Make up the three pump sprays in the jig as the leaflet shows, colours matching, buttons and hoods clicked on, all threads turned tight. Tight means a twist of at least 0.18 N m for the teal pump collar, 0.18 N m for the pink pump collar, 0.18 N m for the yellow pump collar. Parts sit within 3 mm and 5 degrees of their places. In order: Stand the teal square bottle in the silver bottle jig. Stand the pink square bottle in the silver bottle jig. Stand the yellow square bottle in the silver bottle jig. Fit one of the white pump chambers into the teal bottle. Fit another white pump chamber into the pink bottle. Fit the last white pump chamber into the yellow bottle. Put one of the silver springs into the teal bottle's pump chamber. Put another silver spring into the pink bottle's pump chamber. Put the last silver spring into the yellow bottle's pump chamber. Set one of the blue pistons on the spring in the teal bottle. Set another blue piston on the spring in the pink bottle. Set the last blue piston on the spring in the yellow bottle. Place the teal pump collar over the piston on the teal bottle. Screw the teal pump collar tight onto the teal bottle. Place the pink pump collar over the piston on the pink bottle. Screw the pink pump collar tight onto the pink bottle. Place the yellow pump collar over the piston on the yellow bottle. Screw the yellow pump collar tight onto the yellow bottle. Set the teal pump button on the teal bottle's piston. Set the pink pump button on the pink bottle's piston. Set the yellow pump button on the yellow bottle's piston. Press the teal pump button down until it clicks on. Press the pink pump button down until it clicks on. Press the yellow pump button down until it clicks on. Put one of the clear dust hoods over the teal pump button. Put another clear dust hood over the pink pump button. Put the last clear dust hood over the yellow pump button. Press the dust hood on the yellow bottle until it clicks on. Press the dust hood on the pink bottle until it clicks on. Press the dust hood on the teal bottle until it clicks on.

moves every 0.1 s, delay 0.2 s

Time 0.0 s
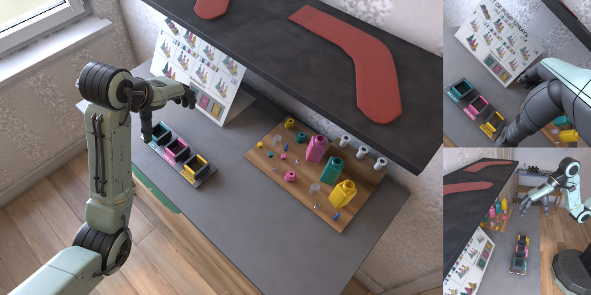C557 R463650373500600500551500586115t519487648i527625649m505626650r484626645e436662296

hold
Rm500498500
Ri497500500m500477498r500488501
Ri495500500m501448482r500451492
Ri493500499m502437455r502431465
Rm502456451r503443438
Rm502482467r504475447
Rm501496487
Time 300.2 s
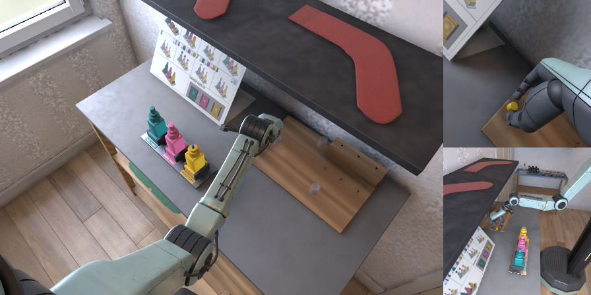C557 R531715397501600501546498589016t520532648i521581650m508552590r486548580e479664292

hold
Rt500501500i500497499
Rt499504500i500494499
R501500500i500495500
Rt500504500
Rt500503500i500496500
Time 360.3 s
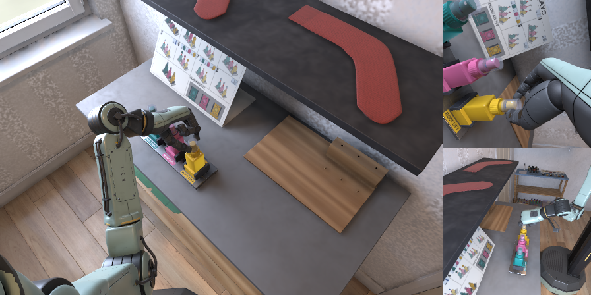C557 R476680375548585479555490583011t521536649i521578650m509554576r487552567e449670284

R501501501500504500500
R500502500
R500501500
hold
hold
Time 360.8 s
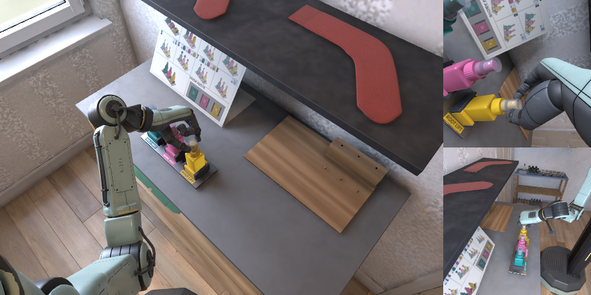C557 R476681375546585475562490578011t521536649i521578650m509554576r487552567e448669287

R500501500t500503499i500496499
Rt499500500i500499500
R500501500t500499500i500501500
Ri500501500
Rt501499500i500501500
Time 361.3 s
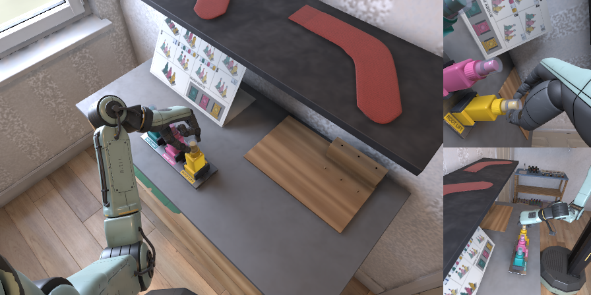C557 R476681375546585475562490578012t520535649i520578650m509554576r487552567e448669287

Ri500501500
R500499500t501495500i500505500m500500501r500500501
R500496500t499493500i499507500m500499506r500498506
R499489499503501500500i499504500m500498509r500497508
R499483498506502500500m499499509r500497508
R498485498509502501500m499500506r500499506
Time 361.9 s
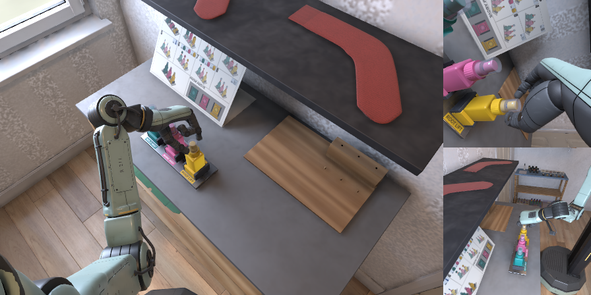C557 R476679375546586476562489578022t520528649i520586650m509552582r487549573e448669287

R497490498513503502500r500500504
R496493499515504502500m500501502
R495495499516504502500m500501502r500500501
R494496499517503502500r500500501
R494497499517503502500
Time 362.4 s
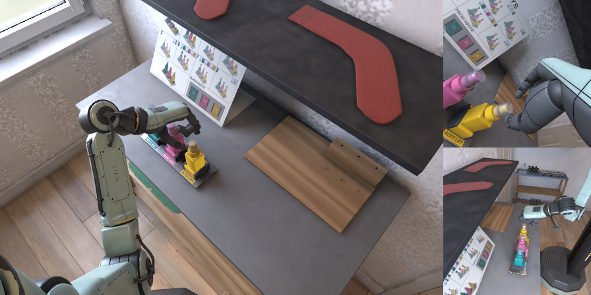C557 R474674375542591495567473569023t520527649i520586650m508552589r487548579e448671281

R494497500518504502500
R494497501518504502500
R494498501515504501500
R494499501511503501500
R496499501506501501500
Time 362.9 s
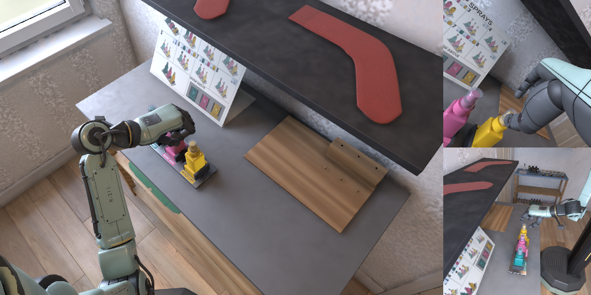C557 R471672376539590520572456554023t520527649i520586650m508553589r487548580e449674272

hold
hold
hold
Rt505502500i500504500m500500502
Rt533516498i499529499m499503520r500499508
Rt556541483i501556488m497532553r498510540
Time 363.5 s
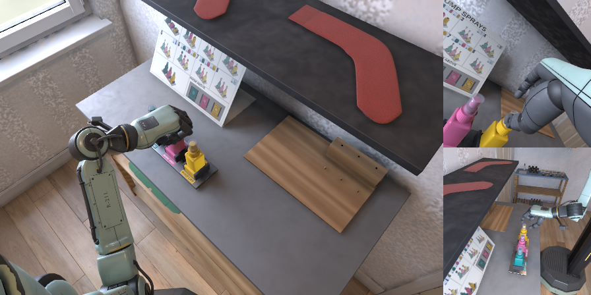C557 R470672377539588526573453549023t520527649i520586650m508553589r487548580e449674270

Rt554563463i507566475m496594551r494560562
Rt523572449i514550473m498616514r491612534
Rt489560455i510524483m501592475r493609491
Rt482533476i507509492r497562471
Rt490509495i504507493r500520483
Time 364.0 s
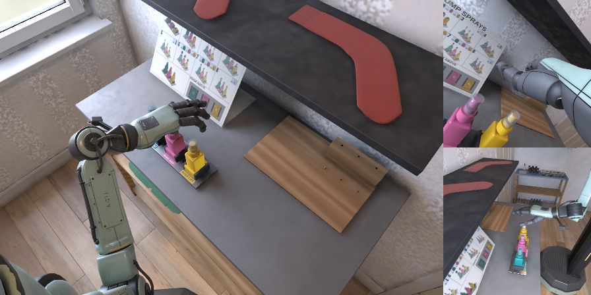C557 R470672377539588526573453549039t587603603i529663625m504659642r479636642e449674270

Rt497501500r500505495
R504506502
R511515507t497502499i500502497
R518524512
R522531515
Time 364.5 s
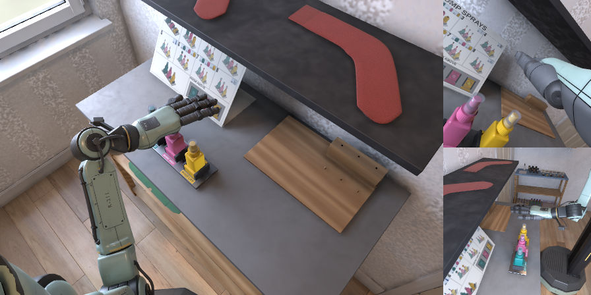C557 R471674378539588526573453549035t571623589i535672616m505683622r477674616e449674270

R524534516t500500501i500502498
R523535516i500502498
R521533514t501499500i500502497
R517529511i500501498
R511524507t499501500
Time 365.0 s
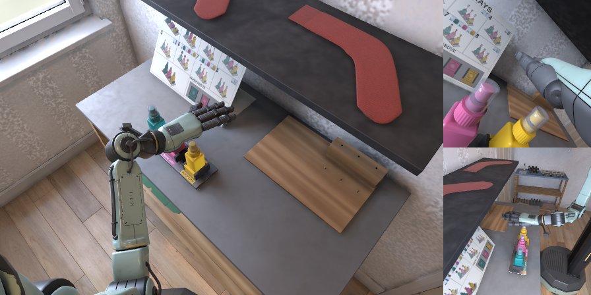C557 R484693387539589525574454549035t570624589i534672616m506683622r477673617e452674270

R505518503i500502498
R501514500i500501498
R500513500i501502497
R500514500i500500499
R500520499
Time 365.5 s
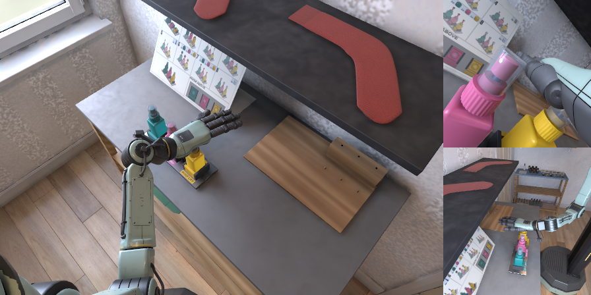C557 R487702389539588526573453549034t569624589i534672616m506683622r477673617e453674270

R500522499
hold
hold
hold
R503502501
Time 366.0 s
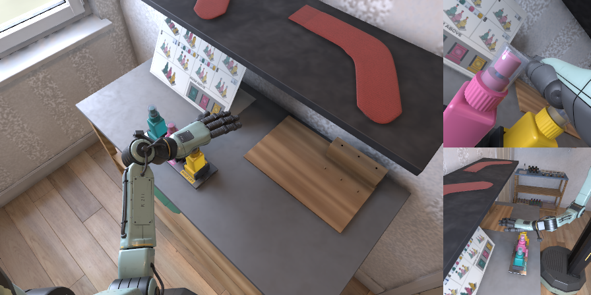C557 R486703388536590524574457551034t569624589i534672616m506683622r477673617e453674271

R502486502
R494473510
R484468516
R473479525
R466496533
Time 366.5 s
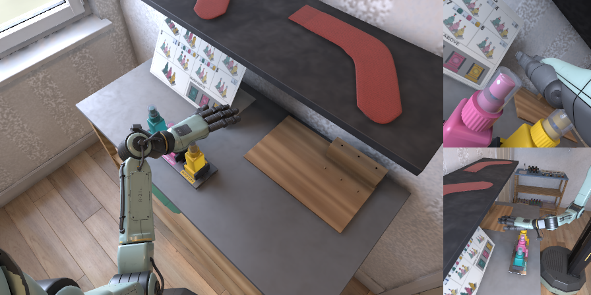C557 R485696391538589525574454550034t569624589i534672616m506683622r477673617e453674272

R469512531
R478521522
R489520510
R497514502
R500514499
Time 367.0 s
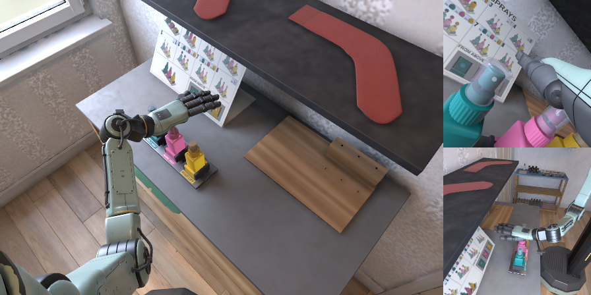C557 R470699405540588525573453549034t569624589i534672616m506683622r477673617e446668288

R501515500
R500517500
R501521499
R502521499
hold
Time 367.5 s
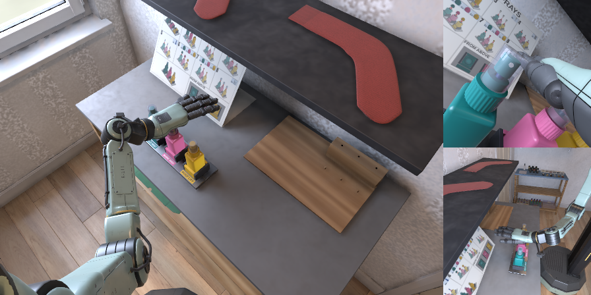C557 R469703405537589525574455550034t569624589i534672616m506683622r477673617e446668289

hold
R503518500
hold
hold
R503502500
R502486501
